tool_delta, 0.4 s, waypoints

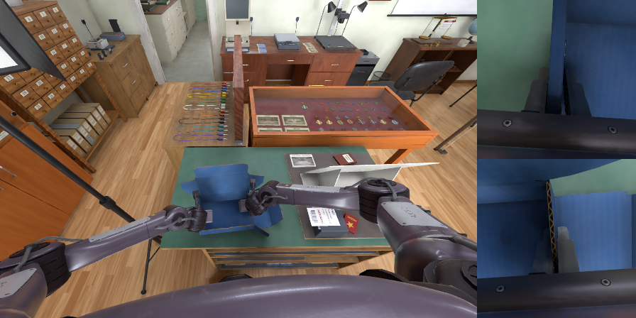R 54 770 349, -5 92 38, 99 0 13, 3. L -169 767 303, -13 90 43, 99 10 10, 16. Base. Camera 787, 0 77 63, 100 0 0

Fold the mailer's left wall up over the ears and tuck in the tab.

R495500511501499499499 L501502502495504495493 B501500500
